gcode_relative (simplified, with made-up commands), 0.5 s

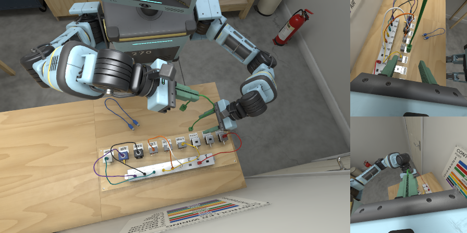R 514 52 1410, 14 85 -51, 99 -16 1, 3. L 518 151 1122, 1 -67 -74, -100 -1 -1, 56. Base. Camera 706 -73 1847, -31 14 -94, 19 98 9

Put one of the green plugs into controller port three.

T1 G91 G1 X-0.3 Y0.1 Z-0.1 A0.0 B0.0 C0.0 S0.4
T2 G91 G1 X5.0 Y-38.7 Z-12.4 A0.4 B3.2 C-4.0 S40.4
